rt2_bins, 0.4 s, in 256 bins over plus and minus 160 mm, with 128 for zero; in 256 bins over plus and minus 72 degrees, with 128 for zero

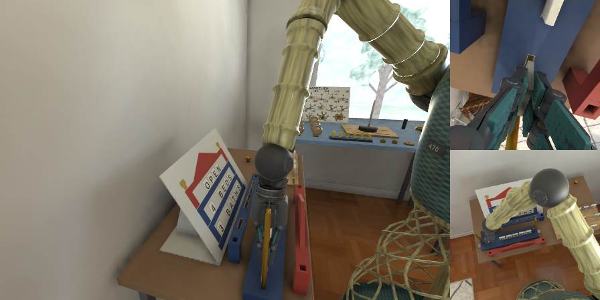R 629 185 73, 2 25 -97, -99 15 1, 7. Camera 670 581 515, 13 -91 -39, -99 -13 -2

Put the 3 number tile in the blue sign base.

0 128 129 123 128 127 128 254
